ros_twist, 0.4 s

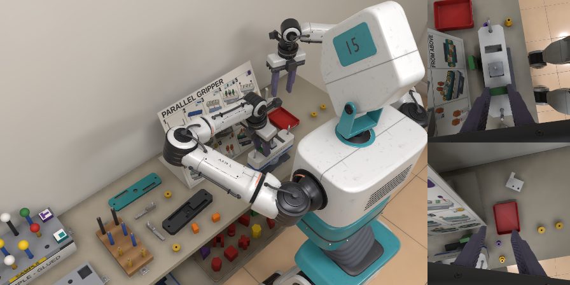R 499 -180 1023, 0 0 -100, -26 -97 0, 52. L 371 18 946, 1 -25 -97, -100 -8 1, 35. Base. Camera -320 747 2070, 54 -40 -74, -60 -80 0

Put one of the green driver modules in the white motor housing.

right_twist: {linear: {x: 0.000, y: 0.000, z: 0.000}, angular: {x: 0.00, y: 0.00, z: 0.00}}
right_gripper: {position: 0.052}
left_twist: {linear: {x: -0.002, y: 0.000, z: 0.000}, angular: {x: 0.00, y: -0.02, z: 0.02}}
left_gripper: {position: 0.047}
cmd_vel: {linear: {x: 0.000, y: 0.000}, angular: {z: 0.000}}
